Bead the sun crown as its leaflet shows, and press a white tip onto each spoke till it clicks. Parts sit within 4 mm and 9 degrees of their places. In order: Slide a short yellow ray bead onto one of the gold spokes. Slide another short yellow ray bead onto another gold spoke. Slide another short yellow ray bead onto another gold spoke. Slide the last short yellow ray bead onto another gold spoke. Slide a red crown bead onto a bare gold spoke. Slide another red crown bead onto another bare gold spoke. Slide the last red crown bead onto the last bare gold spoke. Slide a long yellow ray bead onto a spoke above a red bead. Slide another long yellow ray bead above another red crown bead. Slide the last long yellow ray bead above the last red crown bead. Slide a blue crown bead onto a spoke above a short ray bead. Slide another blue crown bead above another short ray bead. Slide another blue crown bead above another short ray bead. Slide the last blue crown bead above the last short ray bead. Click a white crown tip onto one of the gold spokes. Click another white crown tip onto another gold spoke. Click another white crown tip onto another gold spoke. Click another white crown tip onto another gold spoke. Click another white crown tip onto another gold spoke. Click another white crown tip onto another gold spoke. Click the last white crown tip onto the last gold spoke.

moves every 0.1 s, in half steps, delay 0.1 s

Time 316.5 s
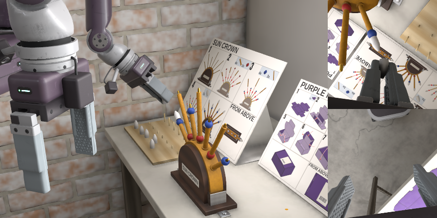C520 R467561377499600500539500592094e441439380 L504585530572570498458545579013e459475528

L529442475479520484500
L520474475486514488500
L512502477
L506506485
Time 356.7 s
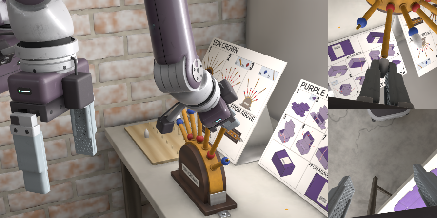C520 R467561377499600500539500592094e441439380 L533580460546563563473443577013e490478434

L495506504
L495506504
L496508507
hold
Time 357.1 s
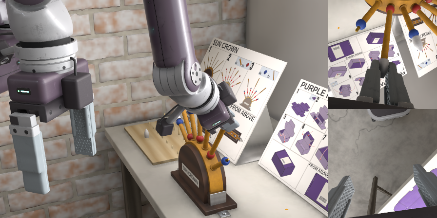C520 R467561377499600500539500592094e441439380 L533580460546563563473443577013e490479434

hold
hold
L496502503
L497498501499500502510
L498498499499500502508
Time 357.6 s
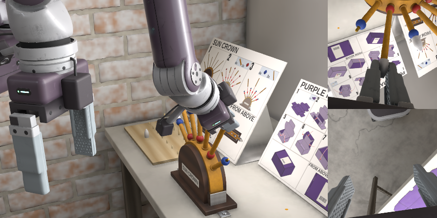C520 R467561377499600500539500592094e441439380 L533580460546563563473442577013e490479434

hold
hold
hold
hold
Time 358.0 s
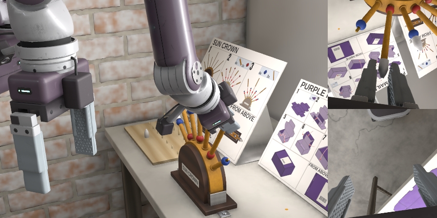C520 R467561377499600500539500592094e441439380 L533580460545563563473443577021e490479434

L488494493
L473488486
L452482475
L437482473499498497500
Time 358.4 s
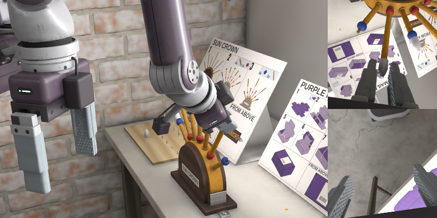C520 R467561377499600500539500592094e441439380 L529579458546563563473443577021e486476431

L437496512496492495500
Re498500499 L444516559491486491500e491506525
L452530590489482490500
L459534598489480492500
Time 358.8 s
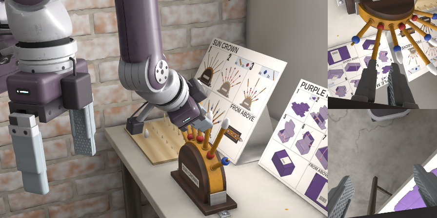C520 R467561377499600500539500592094e441439380 L517580464545564563465448578021e483477435

L459534598487480491500
L457534597488480489500
L458532596488482489500
L458534596489482490503
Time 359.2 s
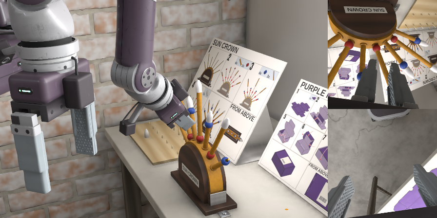C520 R467561377499600500539500592094e441439380 L509588485540567563450458576021e488482450

L459534594489482490500
L461532595488482489500
L461532595488482489500
L459534594488480489500
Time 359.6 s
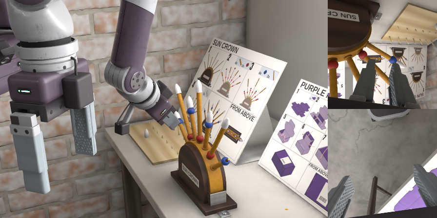C520 R467561377499600500539500592094e441439380 L501596507536569562437469571024e489489473

L459534594489480487500
L461534595490482488500
L461534595489482490500
L461532595488480489500
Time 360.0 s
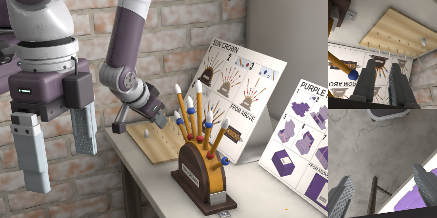C520 R467561377499600500539500592094e441439380 L494604528533572561426480564024e482495499

L461532595488480489500
L463532596490482488500
L463534596490482488500
L466534595489482490500
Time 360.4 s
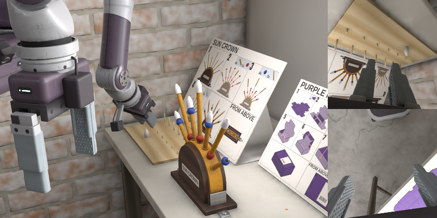C520 R467561377499600500539500592094e441439380 L486612549531574559416492554024e468501518

L474538588490484493500
L485542576494488494500
L495534552497492496500
L503522529
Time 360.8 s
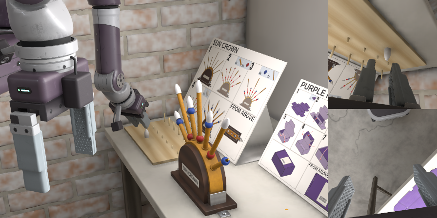C520 R467561377499600500539500592094e441439380 L482621567529576557411500545024e461509527

L502510513500500500500
hold
hold
hold
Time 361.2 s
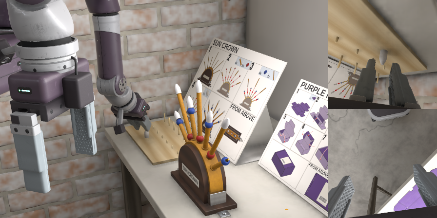C520 R467561377499600500539500592094e441439380 L482623569529577557411500545024e461511527

hold
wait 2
L501498498
hold
hold
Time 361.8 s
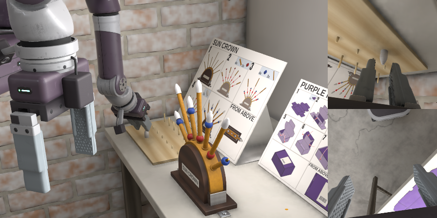C520 R467561377499600500539500592094e441439380 L483623569529577557411500545024e461511527

hold
L501508507
L503518515
L506522519
L507522517
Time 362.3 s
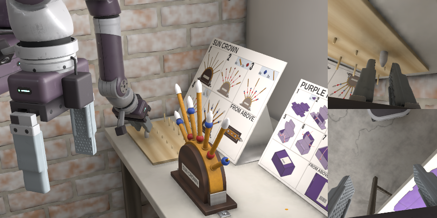C520 R467561377499600500539500592094e441439380 L483626572529576557411500545024e461515528

L507518513
L504514509
L503506506
L499502502
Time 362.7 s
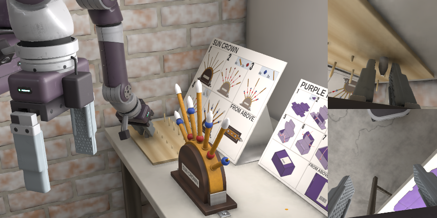C520 R467561377499600500539500592094e441439380 L485630575529577557411500545024e461519528

hold
hold
L500498500500500500483
hold
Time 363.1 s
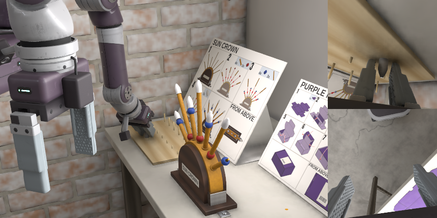C520 R467561377499600500539500592094e441439380 L485630575529577557411500545016e461519528

L499498497
hold
hold
L498498499
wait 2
L498486499
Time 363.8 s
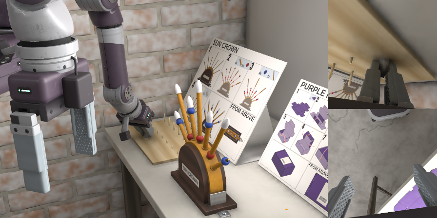C520 R467561377499600500539500592094e441439380 L485630575529577557411500545013e461519528

L501474494502500501500
L504462471505504503500
L509458444510508507500
L514456422514512512500
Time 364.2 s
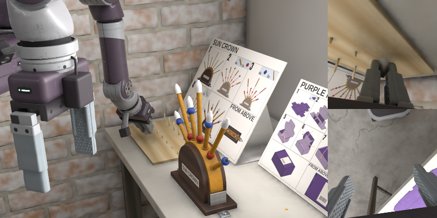C520 R467561377499600500539500592094e441439380 L486624571529576559412498547013e464512525

L517460412515514515500
L517460407515516515500
L518462406516516513500
L518460406516516513500
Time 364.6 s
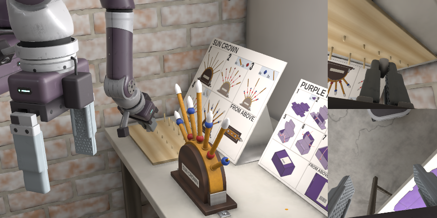C520 R467561377499600500539500592094e441439380 L489616551528572563418484555013e475505513

L517460407518516514500
L518462406518516514500
L518464406518516514500
L521464405517516516500
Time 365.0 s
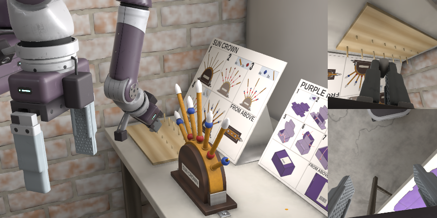C520 R467561377499600500539500592094e441439380 L494608530529567568427469561013e487501491

L525468407515516515500
L529472407516516513500
L532476406516516513500
L534480405517516516500
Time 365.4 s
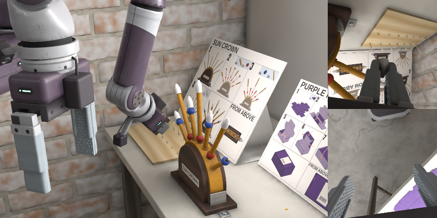C520 R467561377499600500539500592094e441439380 L499602510530562573438455564013e492498463

L539482405517516516500
L542486404515514515500
L543490405513514514500
L543492405513516514500
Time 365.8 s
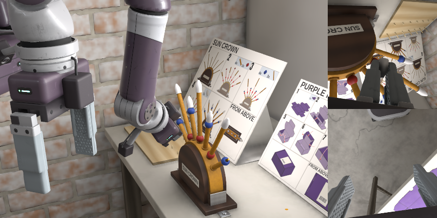C520 R467561377499600500539500592094e441439380 L507598489532556576451441564013e490498441

L543490405515516515500
L544490404515516515500
L544492404515514515500
L547492407516514513500
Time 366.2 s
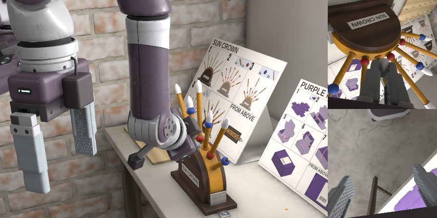C520 R467561377499600500539500592094e441439380 L517596468535551578466429562013e487500427

L552492414514516512500
L563498445511514510500
L569506477507510508500
L555508502
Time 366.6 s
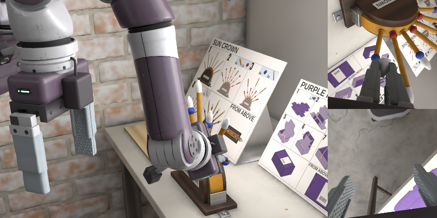C520 R467561377499600500539500592094e441439380 L529595453538547580478421557013e489506423

L534506513
L515502510
hold
hold
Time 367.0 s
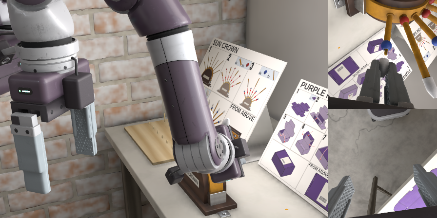C520 R467561377499600500539500592094e441439380 L536597454539547579480420557013e491507425

L497498501
hold
hold
hold
L496498503
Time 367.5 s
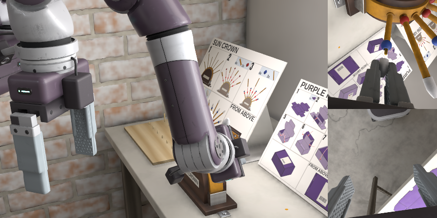C520 R467561377499600500539500592094e441439380 L536597454539547579480420557013e491507425

hold
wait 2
L496500503
L494502506
L494504508
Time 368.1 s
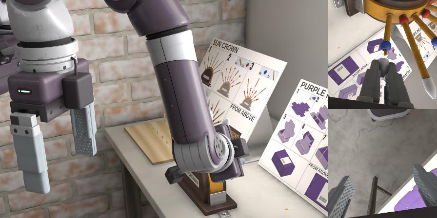C520 R467561377499600500539500592094e441439380 L535597455539546579479420557013e491507425

L494506508
L495506509
L495504509
L495504509
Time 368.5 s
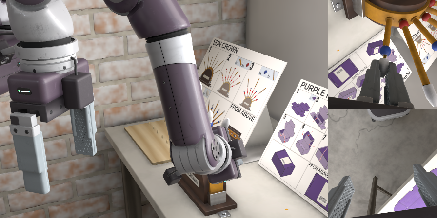C520 R467561377499600500539500592094e441439380 L534598456539546579479420557013e491508426

L494506511
L494506508
L494504508501500503500
L494506511
